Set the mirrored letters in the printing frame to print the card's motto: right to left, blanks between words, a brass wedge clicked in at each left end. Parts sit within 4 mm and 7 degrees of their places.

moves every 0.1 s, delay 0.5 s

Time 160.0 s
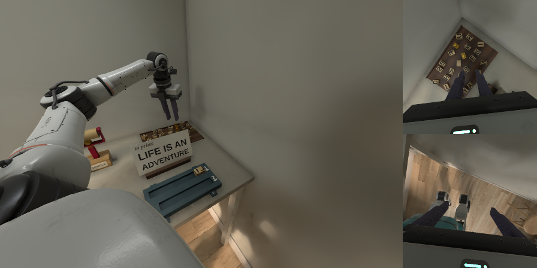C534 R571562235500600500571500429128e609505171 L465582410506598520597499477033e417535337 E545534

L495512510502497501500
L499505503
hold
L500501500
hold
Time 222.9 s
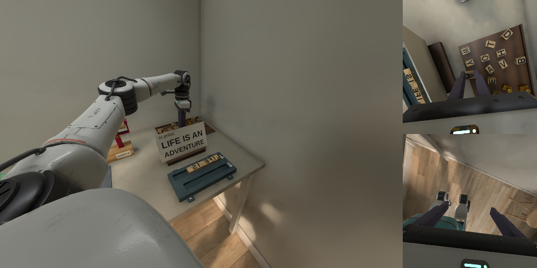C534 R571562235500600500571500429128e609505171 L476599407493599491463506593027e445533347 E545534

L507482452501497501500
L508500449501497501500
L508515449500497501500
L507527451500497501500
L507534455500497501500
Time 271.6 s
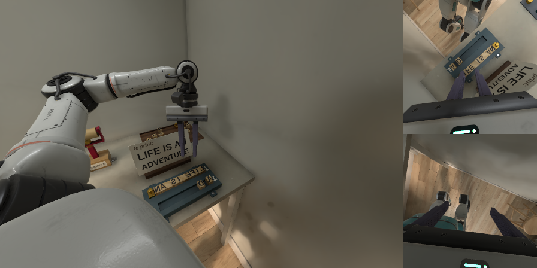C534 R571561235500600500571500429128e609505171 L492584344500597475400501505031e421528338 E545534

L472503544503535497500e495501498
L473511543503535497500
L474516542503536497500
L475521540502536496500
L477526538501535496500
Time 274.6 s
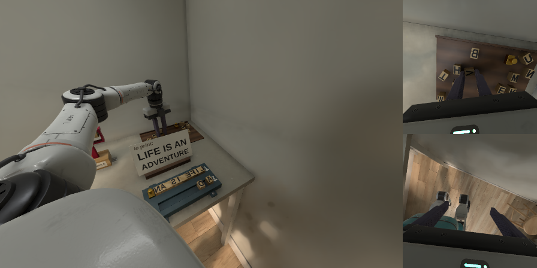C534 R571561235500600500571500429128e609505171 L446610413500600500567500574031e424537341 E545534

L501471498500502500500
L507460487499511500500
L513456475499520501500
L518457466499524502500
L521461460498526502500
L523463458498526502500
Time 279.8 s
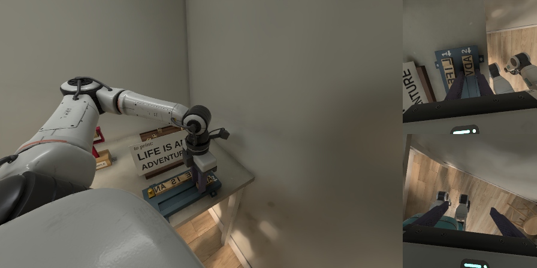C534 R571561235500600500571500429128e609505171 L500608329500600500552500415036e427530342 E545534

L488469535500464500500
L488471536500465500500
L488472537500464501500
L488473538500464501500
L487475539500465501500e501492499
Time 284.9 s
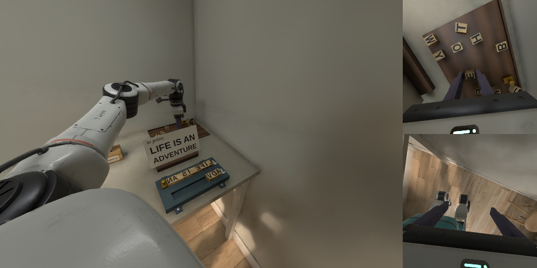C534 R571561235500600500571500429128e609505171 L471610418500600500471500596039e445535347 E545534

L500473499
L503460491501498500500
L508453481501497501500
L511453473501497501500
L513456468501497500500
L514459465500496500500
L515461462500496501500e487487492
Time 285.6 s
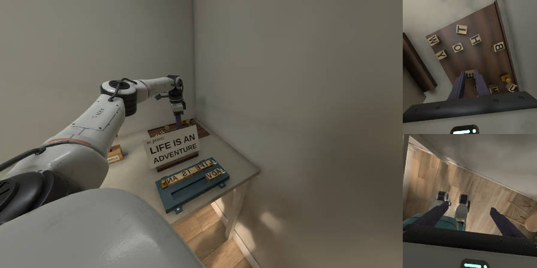C534 R571561235500600500571500429128e609505171 L471604418500600500471500596027e445533347 E545534

L518466458500497501500e489487492
L519473454500497501500
L520487451500496501500
L521500449500496500500
L521513450500497500500
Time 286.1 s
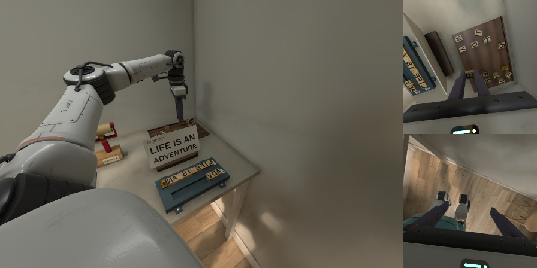C534 R571561235500600500571500429128e609505171 L476581405500600504466496594027e432523342 E545534

L520522451500496501500
L520529454500496501500e501501501
L520533456500497500500e504500502
L519534456500497500500e507499503
L518536457500496500500
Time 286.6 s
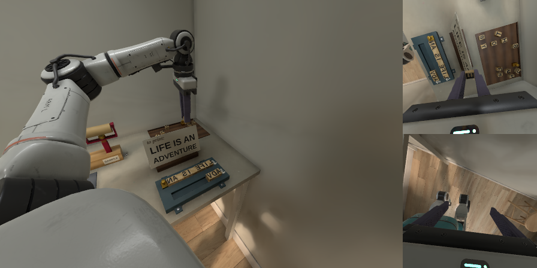C534 R571561235500600500571500429128e609505171 L487568377497600507459493591027e425520339 E545534

L517536458500496500500
L516535461500497501500
L512530472500498500500
L507524484
L502514493
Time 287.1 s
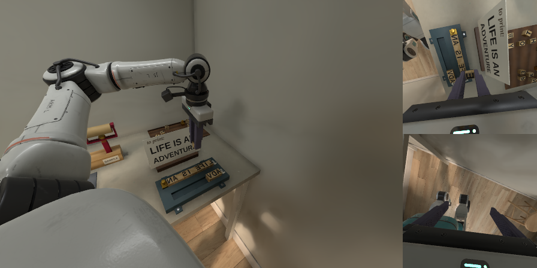C534 R571561235500600500571500429128e609505171 L498583352495599510453489588027e427521339 E545534

L500505498
L500501500
hold
hold
L500508502500499501500
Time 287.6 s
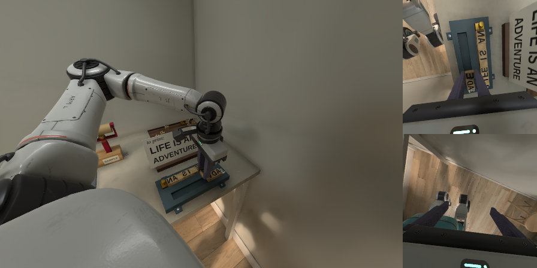C534 R571561235500600500571500429128e609505171 L505600335494599511449487585027e436521343 E545534

L499516503
L500513500
L502506497499500499500
L501504498494500496500e489504498
L500505501490500493500
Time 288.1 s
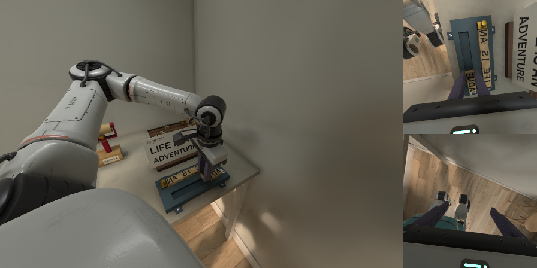C534 R571561235500600500571500429128e609505171 L505602335494599510449488585027e436521343 E545534

L502505502492500495500
L503503503
L503500503
hold
hold
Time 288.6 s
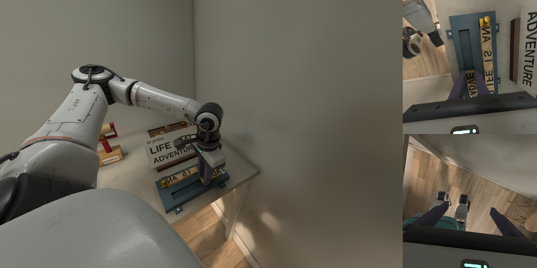C534 R571561235500600500571500429128e609505171 L505607335497600504448495585027e436524343 E545534

L501500501501500499510
L501500501501500500509
L501500501500500500500
hold
L499493500
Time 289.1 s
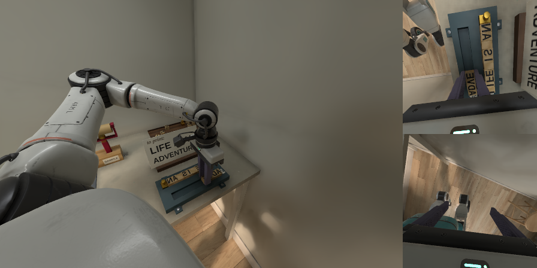C534 R571561235500600500571500429128e609505171 L506608336500600500448500585027e433526343 E545534

L499480499
L497469508501500499500
L492462524503502497500
L488460537504503496503
L486462542504502496500
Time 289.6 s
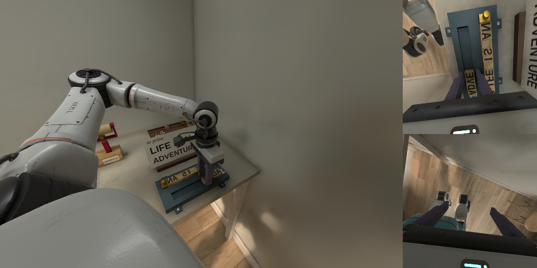C534 R571561235500600500571500429128e609505171 L506608336500600500448500586036e433526343 E545534

L486465544505502497500
L485467545505502497500e489500494
L484469547505502496500e491497494
L483473549505503496500e493500496
L483480551505503497500
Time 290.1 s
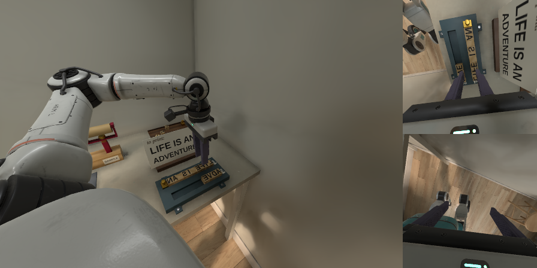C534 R571561235500600500571500429128e609505171 L503591346504600504450499587036e425525340 E545534

L482488553505502497500
L482496554505502496500
L482506554505502496500
L483516553505502496500
L484524551505502496500
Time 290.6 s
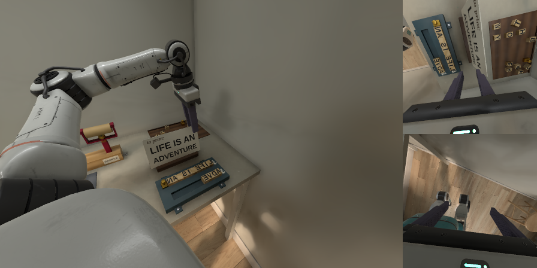C534 R571561235500600500571500429128e609505171 L493572374514598512455495589039e418526337 E545534

L485529549505503495500e504505503
L486533546505503495500e507503504
L486535544505502496500
L487536544505502496500
L489533537505502496500
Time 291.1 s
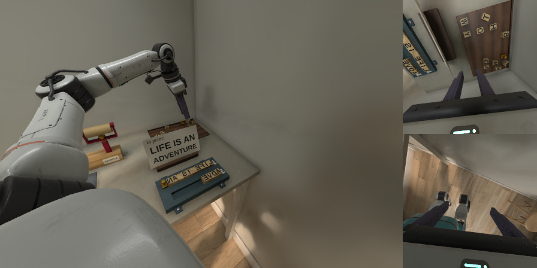C534 R571561235500600500571500429128e609505171 L483574404522596518458492590039e419528337 E545534

L493526525504501497500
L497517514
L499508506
L500502502501500500500
L500500500
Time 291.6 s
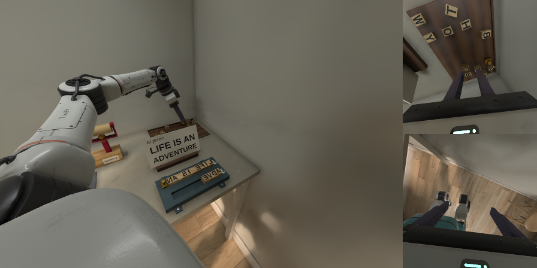C534 R571561235500600500571500429128e609505171 L475592428531592524462489592039e426531341 E545534

hold
hold
B505500500
B517500500
B532500500
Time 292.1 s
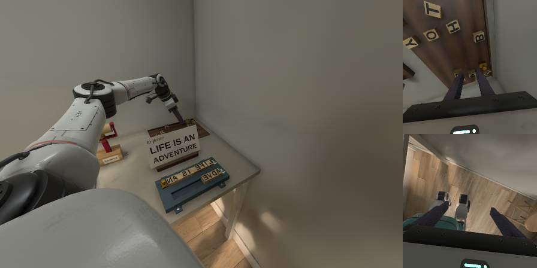C534 R571561235500600500571500429128e609505171 L473598434533591526462487592039e430534343 E545534

B543500499
B546500499
B541500500
B528500500
B512500500
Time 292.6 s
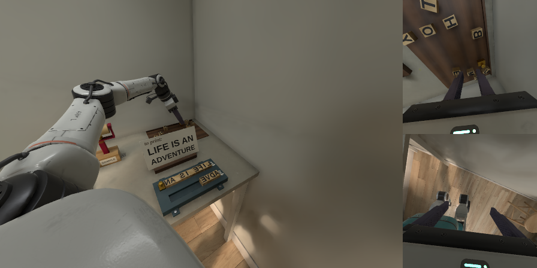C534 R571561235500600500571500429128e609505172 L473598434533590527462487592039e430534344 E545534

hold
hold
hold
hold
hold
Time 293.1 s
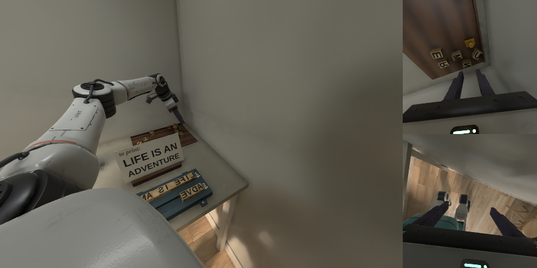C534 R571561235499600499571500429128e608505170 L473598433533591526462487592039e429534342 E545534

L500510499
L499519499
L499521499
L500517499
L500512500
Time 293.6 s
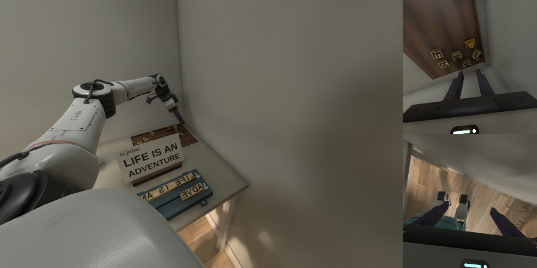C534 R571561235500600500571500429128e609505171 L473598433533591527462487592039e430534343 E545534

L500507501500500500461
hold
hold
hold
hold
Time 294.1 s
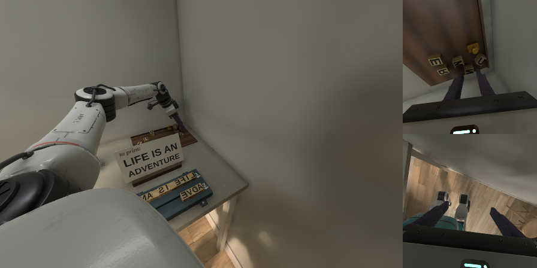C534 R571561235500600500571500429128e609505171 L473607433533591527462487592039e429537343 E545534

hold
hold
hold
L500489500
L500478500
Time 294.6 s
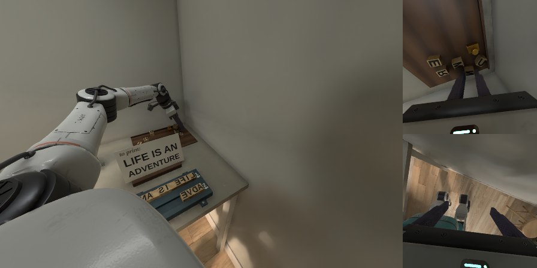C534 R571561235500600500571500429128e609505171 L473608433533591527462487592027e430537344 E545534

L500474500
L500477500
L501486500
hold
L500500500
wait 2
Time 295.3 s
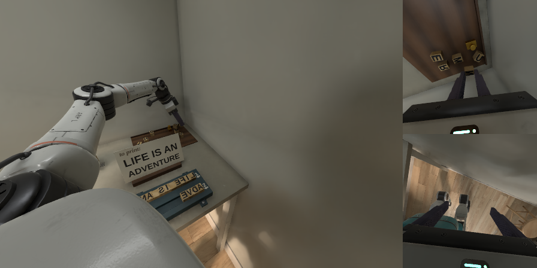C534 R571561235500600500571500429128e609505171 L473601433533591527462487592027e429535343 E545534

hold
B495500500
B483500500
B468500500
B456500500
B453500500
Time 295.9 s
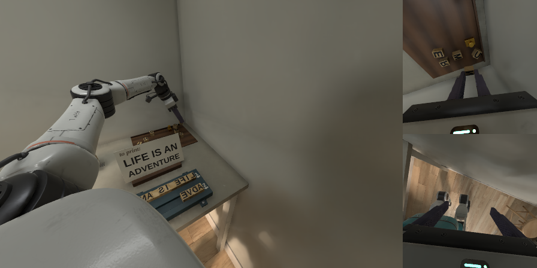C534 R571561235500600500571500429128e609505171 L473596433533591527462487592027e429534343 E545534

B460500500
B473500500
hold
hold
hold
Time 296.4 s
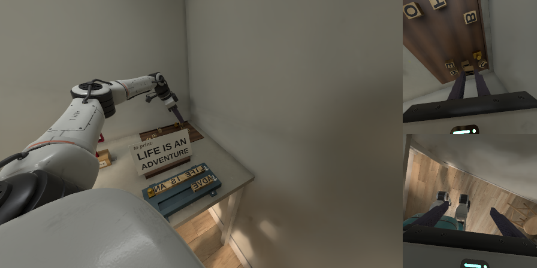C534 R571561235500600500571500429128e609505171 L473597433533591526462487592027e429534343 E545534

hold
hold
hold
L501499499500501500500
L503492490500508500500
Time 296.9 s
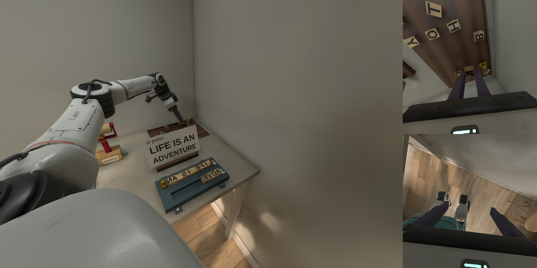C534 R571561235500600500571500429128e609505171 L473597433533591527462487592027e429534343 E545534

L507484480499517500500
L510476470498526500500
L513471462497532500500
L514468458497535500500
L514468457497536500500
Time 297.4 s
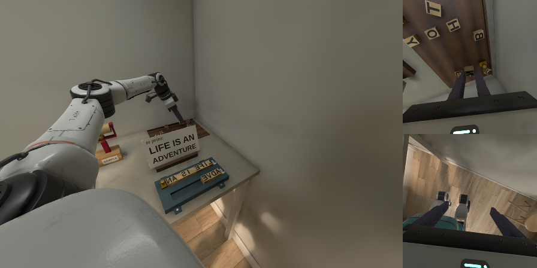C534 R571561235500600500571500429128e609505171 L473596432534591526464487593027e429534343 E545534

L512469456497536500500
L512471455497536501500
L513474454498536501500
L512478453498536501500e508488500
L512485450498536502500
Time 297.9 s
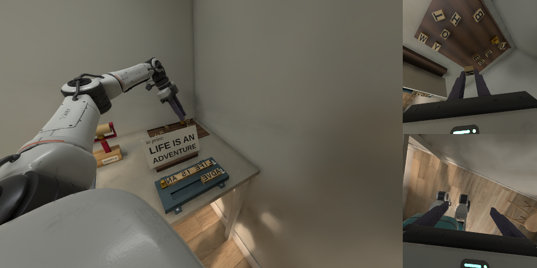C534 R571561235500600500571500429128e609505171 L480581413541591502519490598027e427531342 E545534

L512493449498535502500
L512504450498535502500
L511513452498536502500
L510520454498536502500
L510524457499535502500e507502503
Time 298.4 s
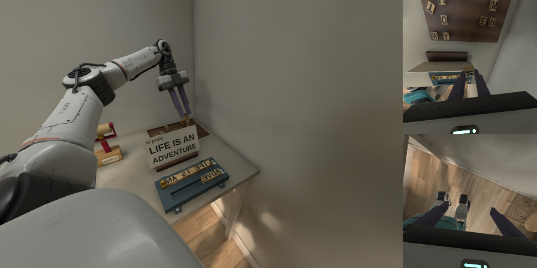C534 R571561235500600500571500429128e609505171 L485568391533591475572493569027e431525342 E545534

L509527459499535502500e509501503
L509529461500535502500e513501504
L509531463500535502500
L509531464500535502500
L509530465501534501500
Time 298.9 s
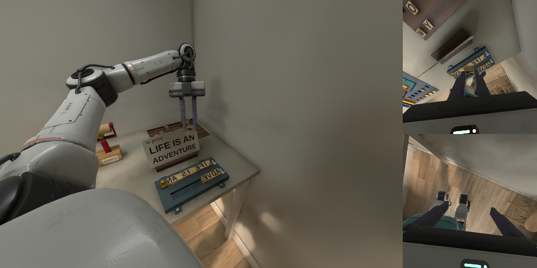C534 R571561235500600500571500429128e609505171 L492572362502592460600498500027e433526343 E545534

L509529468501532500500
L507525477500524500500
L504520486500516500500e514502502
L502512494500508500500e507500501
L501504499e502500500
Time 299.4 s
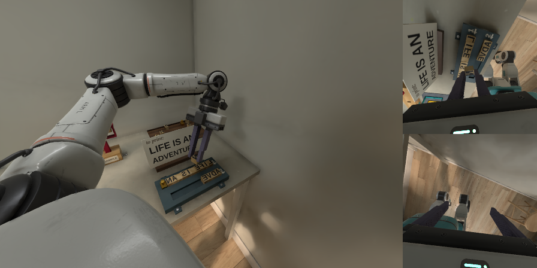C534 R571561235500600500571500429128e609505171 L497589341472591470577503436027e441527345 E545534

L500501500
hold
hold
hold
L499508501
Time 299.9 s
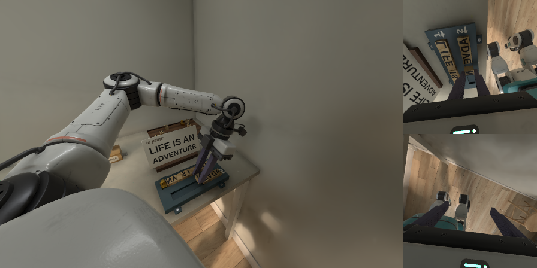C534 R571561235500600500571500429128e609505171 L500600331463591482551504414027e450529347 E545534

L499516501
L500513499
L502506497499500500500
L501504499495500496500
L500506500490500493500
L502505502492500495500
